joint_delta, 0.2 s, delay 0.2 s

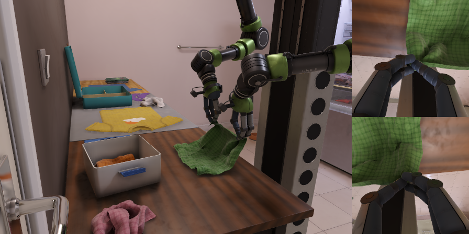R joints -19 -40 121 41 -76 101, 165 -112 128, -10 0 -99, 2 -100 0, 0, tips 0 -15 142, 12 -6 143, -12 -6 142. L joints -27 -40 121 40 -69 109, 162 98 127, -10 0 -99, 2 -100 0, 0, tips 0 11 144, 12 0 145, -12 2 144. Torso joints 793. Base. Camera 627 792 425, -31 -91 -28, -95 32 1

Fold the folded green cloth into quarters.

R492495501501508504500t500522489i500485490m500488492 L493497501501506504500t500473484i500520488m500515491 B500500500
